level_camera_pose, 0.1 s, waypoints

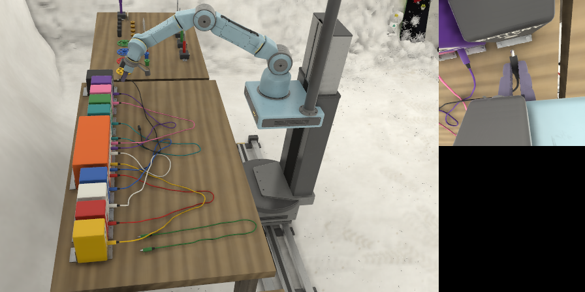R -385 1064 1834, -42 91 -7, -16 0 99, 11. Base. Camera 1138, 4 62 79, 100 -7 0
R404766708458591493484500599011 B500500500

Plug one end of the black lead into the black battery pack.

R400771708458591494485500599000
